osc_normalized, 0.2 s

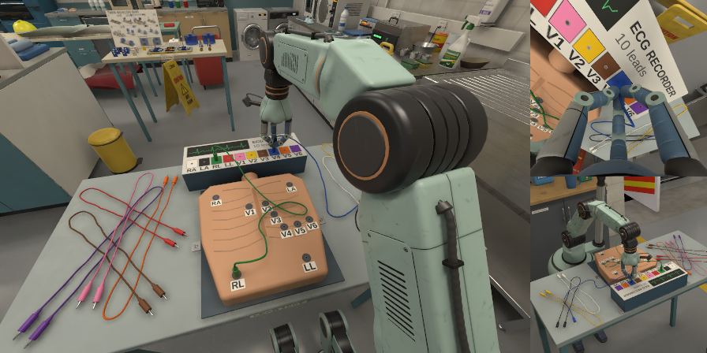R 564 51 119, 1 1 -100, 38 -92 0, 0, tips 0 -7 146, 8 6 146, -5 3 145. Base. Head -13 46. Camera 78 192 484, 68 -16 -72, -22 -97 0

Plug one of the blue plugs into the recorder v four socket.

[0.002, -0.005, 0.028, 0.000, 0.000, 0.000, 0.83, 0.000, 0.000, 0.000, 0.000, 0.000, 0.000, 0.000, 0.000, 0.000, 0.000, 0.000, 0.000, 0.000, 0.000]
